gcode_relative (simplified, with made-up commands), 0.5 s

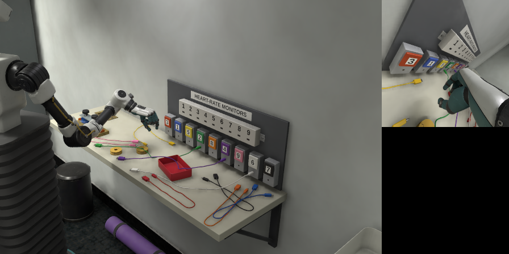R 466 -477 982, 2 -33 -94, 24 -92 32, 12, tips 15 28 124, 15 66 125, 7 44 75, -10 40 66, -21 39 59. Base. Camera -1218 -1362 1829, 85 34 -41, 38 -93 1

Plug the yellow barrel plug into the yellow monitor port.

G91 G1 X10.4 Y24.1 Z-0.2 A-2.8 B14.0 C11.4 S12.7
